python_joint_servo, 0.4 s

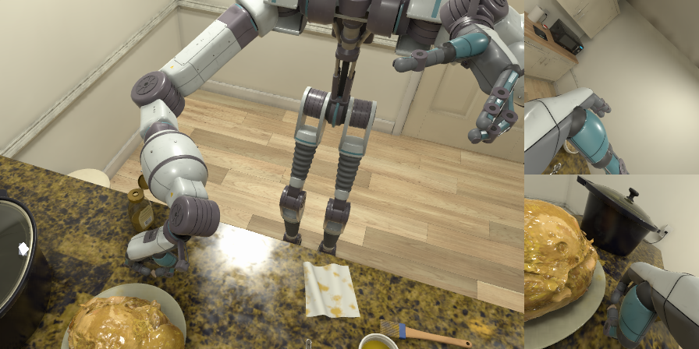R joints 72 34 -65 83 31 -111 116, 786 -286 944, 2 0 -100, 18 -98 0, 2, tips 24 41 133, 27 72 135, 9 55 81. L joints 88 55 -42 132 -148 86 -32, 671 203 1534, 80 -59 -10, -58 -81 12, 119, tips 21 14 152, 30 -130 154, 6 -130 154. Torso joints 542. Camera 1209 113 1871, -65 -20 -73, -33 95 3
right.servo_j([1.264, 0.589, -1.132, 1.443, 0.535, -1.932, 2.018])
right.gripper.move(0.002)
right.move_thumb(0.024, 0.041, 0.133)
right.move_index(0.027, 0.072, 0.135)
right.move_middle(0.009, 0.055, 0.081)
left.servo_j([1.535, 0.968, -0.727, 2.300, -2.582, 1.495, -0.550])
left.gripper.move(0.119)
left.move_thumb(0.021, 0.014, 0.152)
left.move_index(0.030, -0.130, 0.154)
left.move_middle(0.006, -0.130, 0.154)
torso.move(0.542)

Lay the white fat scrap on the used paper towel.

right.servo_j([1.268, 0.589, -1.127, 1.446, 0.540, -1.945, 2.010])
right.gripper.move(0.000)
right.move_thumb(0.024, 0.043, 0.132)
right.move_index(0.028, 0.068, 0.134)
right.move_middle(0.009, 0.056, 0.081)
left.servo_j([1.534, 0.968, -0.728, 2.300, -2.582, 1.495, -0.550])
